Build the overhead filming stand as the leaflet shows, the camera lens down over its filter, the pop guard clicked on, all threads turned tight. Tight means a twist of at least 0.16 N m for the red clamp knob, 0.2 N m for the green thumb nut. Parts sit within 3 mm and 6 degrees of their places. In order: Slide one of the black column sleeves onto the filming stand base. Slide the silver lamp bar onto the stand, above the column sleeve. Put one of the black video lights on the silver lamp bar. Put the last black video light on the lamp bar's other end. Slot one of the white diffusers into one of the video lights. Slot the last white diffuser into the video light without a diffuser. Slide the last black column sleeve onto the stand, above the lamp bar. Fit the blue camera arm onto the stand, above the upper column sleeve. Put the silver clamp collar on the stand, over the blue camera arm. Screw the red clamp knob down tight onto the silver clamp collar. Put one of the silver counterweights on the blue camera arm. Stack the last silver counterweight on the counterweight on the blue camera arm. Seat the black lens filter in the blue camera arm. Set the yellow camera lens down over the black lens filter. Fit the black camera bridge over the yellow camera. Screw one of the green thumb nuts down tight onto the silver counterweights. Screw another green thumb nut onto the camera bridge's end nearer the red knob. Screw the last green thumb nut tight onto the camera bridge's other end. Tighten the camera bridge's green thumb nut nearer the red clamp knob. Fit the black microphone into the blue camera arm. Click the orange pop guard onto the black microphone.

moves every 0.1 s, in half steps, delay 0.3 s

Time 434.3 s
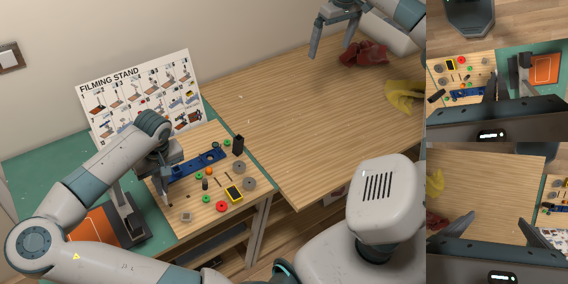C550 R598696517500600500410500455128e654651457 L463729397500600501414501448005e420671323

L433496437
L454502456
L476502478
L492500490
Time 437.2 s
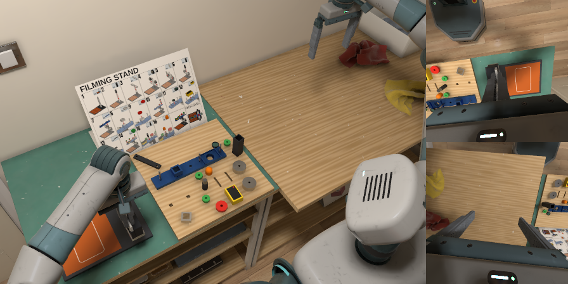C550 R598696517500600500411500455128e654651457 L445740381500600500415500448005e417682300

hold
hold
L502498499
hold
hold
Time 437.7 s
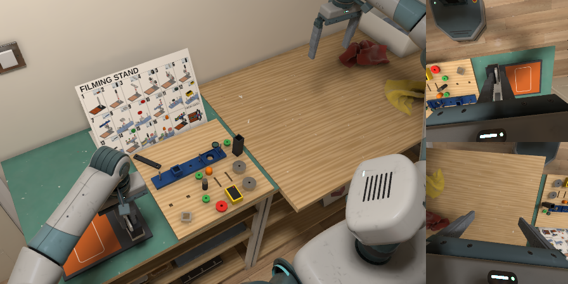C550 R598696517500600500411500455128e654651457 L445740380500600501415501448018e417682300

L502486499
L504470500e502482510
L512444508
L523428523500498500500
L547442552498496501500
L571470579498494501500
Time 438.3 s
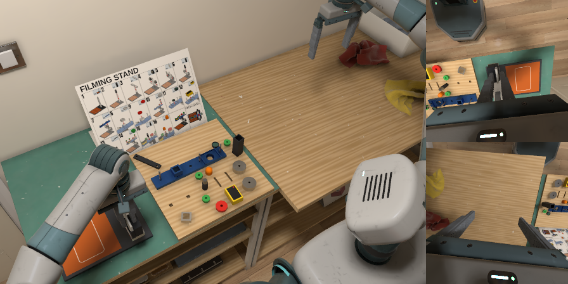C550 R598695517500600500411500455128e654651457 L445735381500600501415501448018e417680301

L586498594498494501500e514458628
L591512601500494500526
L591516601502492499500
L591518601502492499500
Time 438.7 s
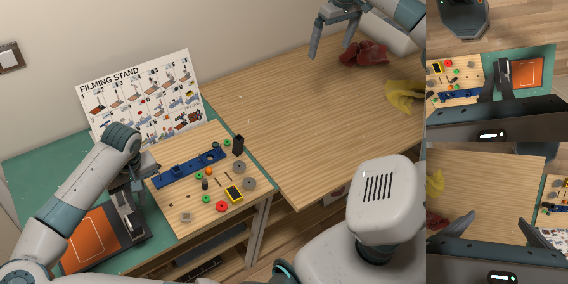C550 R598696517500600500410500455128e654651457 L455729393500600500416500446018e419673317

L591520599502492499500
L591522599502494499500e547484630
L591522601502494499500e552490626
L591522601503494501500e558496625
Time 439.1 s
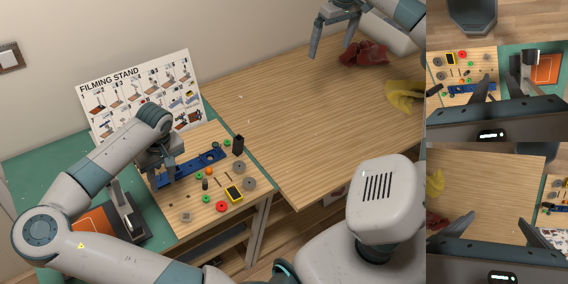C550 R598696517500600500411500455128e654651457 L471732410500600499419499442044e424668339

L591524599503492501500e563504621
L589526600502492499500e570506618
L589526600502492499500
L586528599502494499500
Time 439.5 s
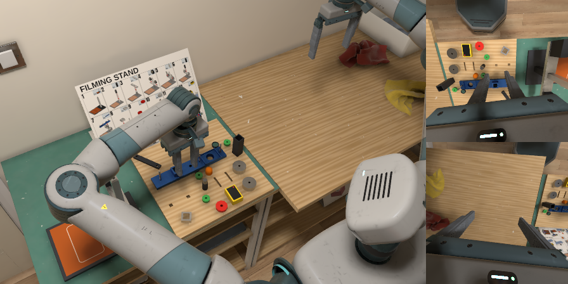C550 R598696517500600500411500455128e654651457 L487736428499600499421499439044e434667361

L588528598502494499500
L587528600504494498500
L589530600504492498500e595522595
L586530599503492501500
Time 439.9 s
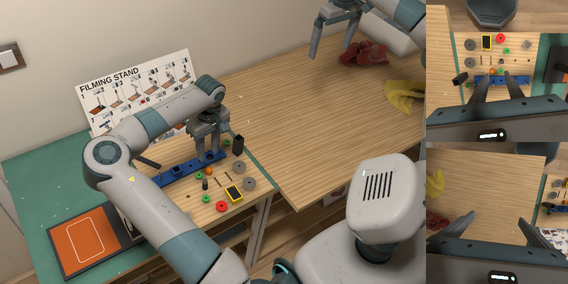C550 R598696517500600500411500455128e654651457 L503741445500600499424499435044e448669380

L581530592503494501500
L573528582503494501500
L555522564
L535516542
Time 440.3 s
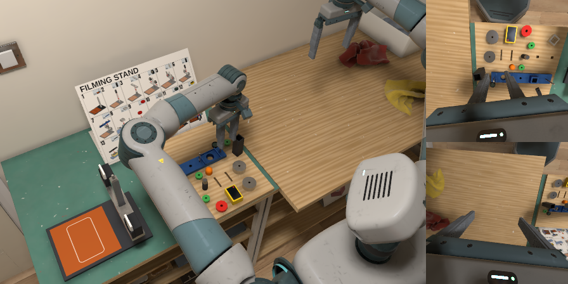C550 R598696517500600500411500455128e654651457 L518747462500600499427499432044e465672396

L515506522
hold
L500498500502498499500
hold
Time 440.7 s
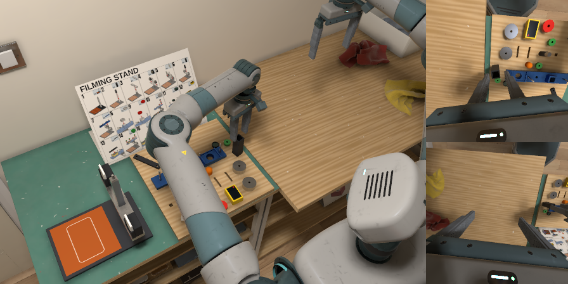C550 R598696518500600500411500455128e654651457 L526750471499600499428499431044e475676403

hold
L499510498502502499500
L497522497502504499500
L497540497e500522504
